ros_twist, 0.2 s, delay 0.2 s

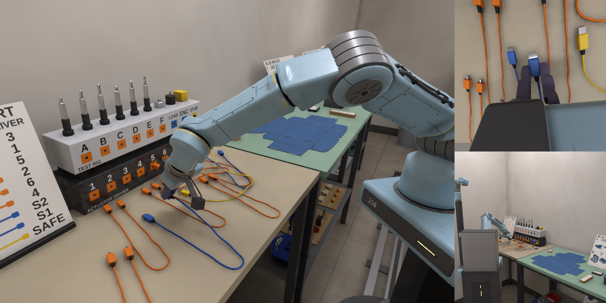R 740 -112 928, 34 -37 -86, -73 -68 -1, 15. Base. Camera 733 525 1325, -20 -89 -41, -98 22 1

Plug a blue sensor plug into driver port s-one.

twist: {linear: {x: -0.093, y: -0.199, z: 0.044}, angular: {x: 0.00, y: 0.00, z: 0.00}}
gripper: {position: 0.000}
cmd_vel: {linear: {x: 0.000, y: 0.000}, angular: {z: 0.00}}
